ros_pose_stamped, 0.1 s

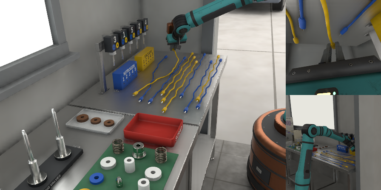R 804 99 865, 46 -46 -76, 71 71 0, 13. Camera 93 1573 1349, 49 -76 -44, -85 -52 -6
pose: {position: {x: 0.8036, y: 0.0991, z: 0.8647}, orientation: {x: 0.360, y: 0.867, z: -0.133, w: 0.318}}
gripper: {position: 0.0127}

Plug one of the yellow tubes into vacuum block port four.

pose: {position: {x: 0.8006, y: 0.1253, z: 0.8664}, orientation: {x: 0.267, y: 0.900, z: -0.100, w: 0.330}}
gripper: {position: 0.0000}
